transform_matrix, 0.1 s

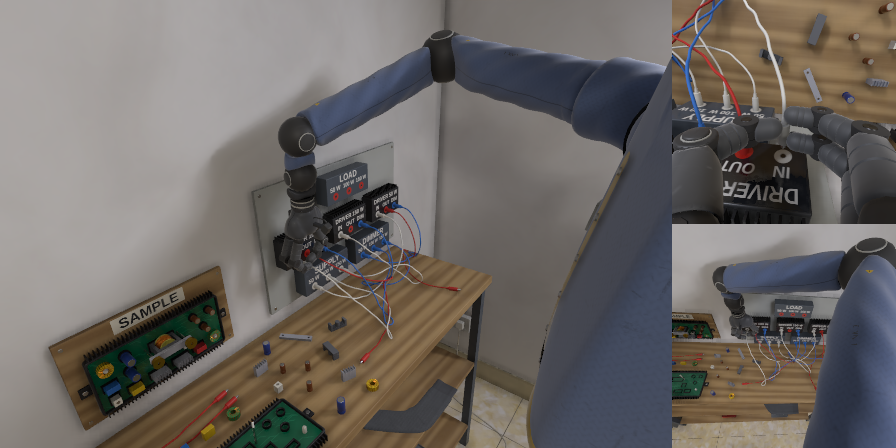R 795 -127 219, 11 -8 -99, 3 100 -8, 2, tips 0 -13 160, 15 9 161, -15 14 161. Base. Camera 113 538 750, 60 -70 -40, -77 -63 -6
matrix: -0.993 0.033 0.109 0.795 0.025 0.997 -0.079 -0.127 -0.111 -0.075 -0.991 0.219; gripper: 0.002; thumb: 0.000 -0.013 0.160; index: 0.015 0.009 0.161; middle: -0.015 0.014 0.161
base: 0.000 0.000 0.000

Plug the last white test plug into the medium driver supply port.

matrix: -0.989 0.027 0.145 0.800 0.016 0.997 -0.079 -0.126 -0.147 -0.075 -0.986 0.220; gripper: 0.000; thumb: 0.000 0.009 0.143; index: 0.015 -0.010 0.148; middle: -0.015 -0.006 0.149
